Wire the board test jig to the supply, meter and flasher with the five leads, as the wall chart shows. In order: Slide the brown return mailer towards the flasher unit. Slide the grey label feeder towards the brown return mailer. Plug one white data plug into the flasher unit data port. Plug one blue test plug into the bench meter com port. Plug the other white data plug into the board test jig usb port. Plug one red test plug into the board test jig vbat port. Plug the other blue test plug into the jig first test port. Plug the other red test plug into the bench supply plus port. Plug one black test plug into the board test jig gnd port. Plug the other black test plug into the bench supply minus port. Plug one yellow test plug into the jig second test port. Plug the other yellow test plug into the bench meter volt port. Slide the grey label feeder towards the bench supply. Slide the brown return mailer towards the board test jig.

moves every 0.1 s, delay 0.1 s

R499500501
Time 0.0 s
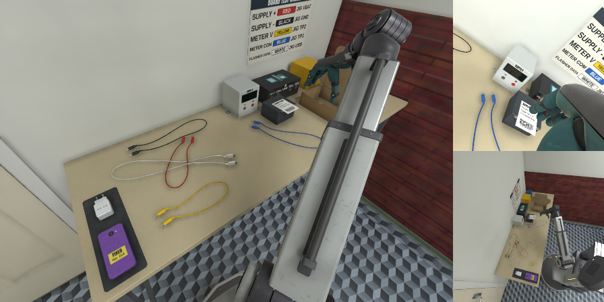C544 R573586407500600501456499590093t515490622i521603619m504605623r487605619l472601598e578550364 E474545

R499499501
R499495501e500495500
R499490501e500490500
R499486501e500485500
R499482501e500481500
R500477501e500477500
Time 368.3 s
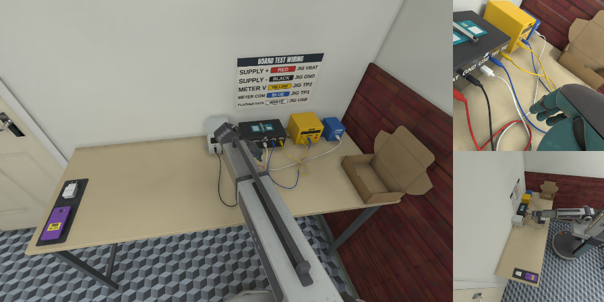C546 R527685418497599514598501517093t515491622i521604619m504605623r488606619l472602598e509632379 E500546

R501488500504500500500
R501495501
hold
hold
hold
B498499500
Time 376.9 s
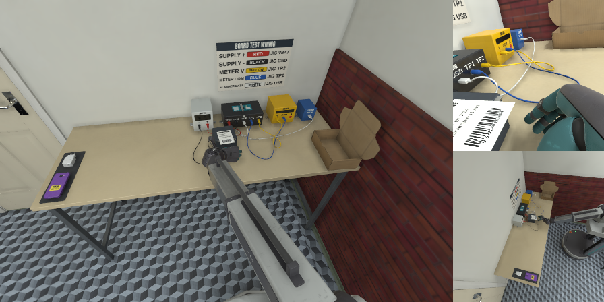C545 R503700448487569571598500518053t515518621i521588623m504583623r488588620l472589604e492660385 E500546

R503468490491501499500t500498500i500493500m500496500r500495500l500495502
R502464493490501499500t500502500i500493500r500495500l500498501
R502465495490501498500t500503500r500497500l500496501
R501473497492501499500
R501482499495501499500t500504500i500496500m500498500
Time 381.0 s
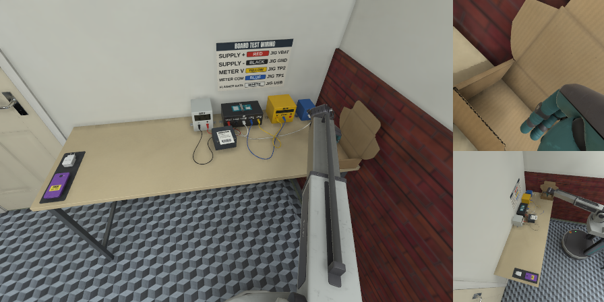C545 R624688457500600500596500528031t515525622i521570623m504572623r488572620l472573608e591636422 E500546

R500527502500501500500
R500520501
R499510501
R500503500
hold
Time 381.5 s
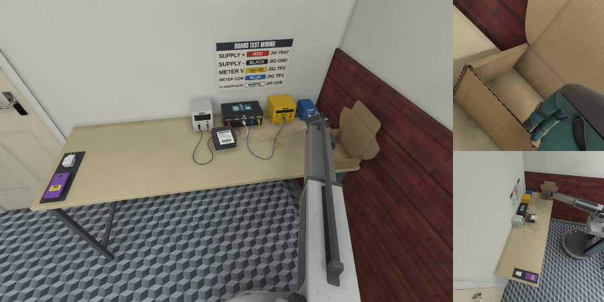C545 R625698454500600500596500527030t515525622i521570623m504570623r488571620l472572608e593643419 E500546

R500500500t500502500i500498500m500498500r500498500l500496500
Rt500505500i500495500m500495500r500495500l500493500
Ri500495500m500495500r500495500l500493500
Rt500504500i500495500m500495500r500494500l501494500
Rt500504500i500495499m500495500r500495500l501496500
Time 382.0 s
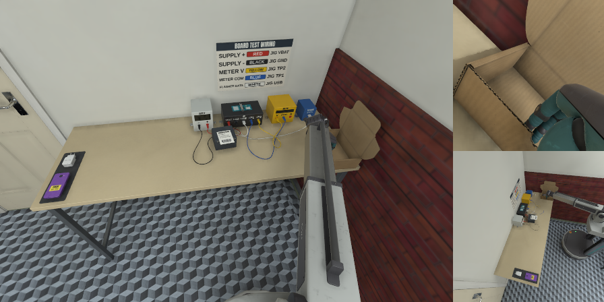C545 R625698454500600500596500527022t515529622i521566623m504566623r488567620l472566608e593644419 E500546

Rt500504500i500495499m500495500r500494500l500496500
Rt500504500i500496499m500495500r500494500l500496500
Rt500504500i500499500m500495500r500494500l500496500
Rt500504500m500495500r500494500l500496500
Rt500504500m500495500r500494500l500496500
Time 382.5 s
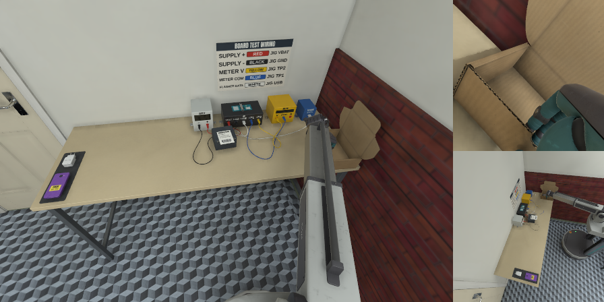C545 R625698454500600500596500527010t515535622i521560622m504558623r488558620l472560608e593644419 E500546

Rt500504500i500499500m500495500l500495499
Rt500504500m500496500
Rt500505500i500498500
Rt499500500i500496499m500499500
Rt500499499i500495499l500501500
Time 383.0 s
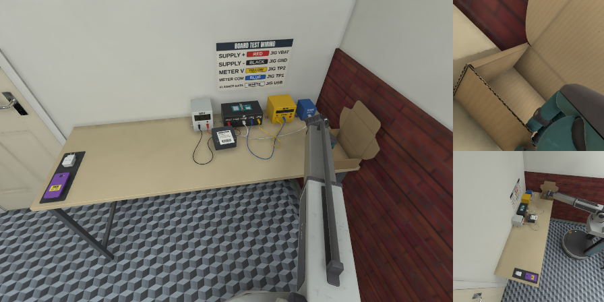C545 R625698454500600500596500527002t515539623i521559622m504553624r488552620l472553607e593644419 E500546

hold
Ri500497499
Rt500506499i500499500m500497499r500498500l500499500
Rt501515495i499496499m500495498r500496500l500496500
Rt502522490i499492497m501493496
